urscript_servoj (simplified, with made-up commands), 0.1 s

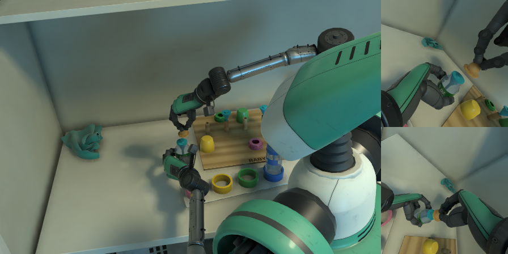R joints 125 52 -122 107 73 -42 30, 574 -166 187, 19 -13 -97, 84 54 9, 0, tips 16 40 124, 23 51 124, 6 58 125, -10 43 56, -22 42 51. L joints 35 3 -52 81 -23 -33 127, 590 -160 68, 40 -86 -33, -91 -42 1, 45, tips 17 -13 124, 25 -72 125, 8 -73 125, -10 -43 56, -22 -42 51. Torso joints 255. Base. Camera -126 545 883, 56 -60 -57, -76 -65 -6
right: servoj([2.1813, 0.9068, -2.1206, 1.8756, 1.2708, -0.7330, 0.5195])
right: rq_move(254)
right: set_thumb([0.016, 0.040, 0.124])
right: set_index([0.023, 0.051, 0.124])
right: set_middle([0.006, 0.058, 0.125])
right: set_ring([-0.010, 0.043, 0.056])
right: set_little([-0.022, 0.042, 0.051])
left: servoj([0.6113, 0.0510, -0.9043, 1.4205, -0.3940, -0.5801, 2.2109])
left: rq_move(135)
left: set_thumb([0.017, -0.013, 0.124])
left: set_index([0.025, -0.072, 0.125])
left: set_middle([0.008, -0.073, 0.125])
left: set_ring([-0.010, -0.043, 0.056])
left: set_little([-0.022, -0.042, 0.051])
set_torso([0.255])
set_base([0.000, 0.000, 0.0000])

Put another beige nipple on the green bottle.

right: servoj([2.1690, 0.8667, -2.1109, 1.8515, 1.2351, -0.7530, 0.5974])
right: rq_move(255)
right: set_thumb([0.014, 0.046, 0.122])
right: set_middle([0.006, 0.053, 0.123])
right: set_ring([-0.011, 0.043, 0.056])
right: set_little([-0.021, 0.041, 0.052])
left: servoj([0.6076, 0.0490, -0.9048, 1.4099, -0.3982, -0.5778, 2.2134])
left: rq_move(175)
left: set_thumb([0.018, -0.059, 0.109])
left: set_index([0.022, -0.050, 0.119])
left: set_middle([0.006, -0.050, 0.117])
left: set_ring([-0.011, -0.042, 0.056])
left: set_little([-0.021, -0.042, 0.051])
set_base([0.000, 0.000, 0.0005])
